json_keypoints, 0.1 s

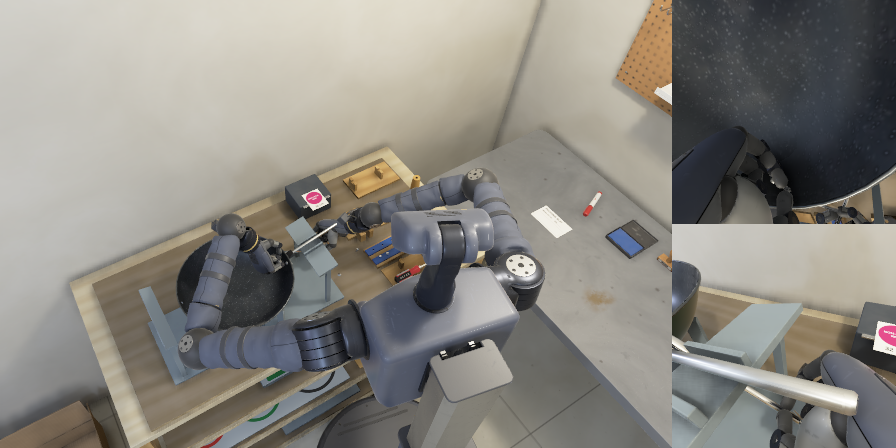R 526 92 101, -29 56 -78, 92 38 -7, 0, tips 18 41 106, 19 55 107, 7 45 63, -11 43 56, -22 42 51. L 487 204 179, 27 -83 -49, 58 -27 77, 0, tips 17 -35 106, 19 -54 108, 7 -45 63, -10 -43 56, -22 -42 51. Base. Camera -417 386 1478, 58 -22 -78, -33 -94 2
{"right": {"points": [560.9, 25.0, 194.7, 516.9, 87.8, 101.9, 535.3, 95.5, 100.4], "thumb": [17.9, 40.6, 105.6], "index": [18.7, 55.3, 107.4], "middle": [6.9, 44.9, 62.9], "ring": [-10.5, 43.1, 56.3], "little": [-22.1, 42.0, 51.2]}, "left": {"points": [454.4, 303.4, 238.7, 492.5, 201.4, 187.2, 481.0, 206.8, 171.8], "thumb": [17.3, -35.4, 106.0], "index": [18.8, -54.5, 107.6], "middle": [6.7, -44.9, 62.7], "ring": [-9.8, -43.3, 55.6], "little": [-22.0, -41.7, 50.8]}, "base": [0.0, 0.0, 0.000]}

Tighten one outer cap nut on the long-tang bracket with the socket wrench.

{"right": {"points": [567.5, 25.5, 196.4, 519.6, 86.9, 104.5, 537.9, 94.8, 102.4], "thumb": [23.0, 65.2, 88.6], "index": [28.0, 24.9, 75.3], "ring": [-9.9, 42.5, 55.8], "little": [-21.7, 42.1, 51.2]}, "left": {"points": [454.9, 301.7, 238.1, 492.9, 199.5, 186.9, 481.3, 204.9, 171.4], "thumb": [18.3, -43.1, 102.8], "index": [19.8, -47.3, 103.6], "middle": [6.7, -44.6, 62.8], "ring": [-9.9, -42.9, 55.7], "little": [-21.7, -41.7, 50.8]}}
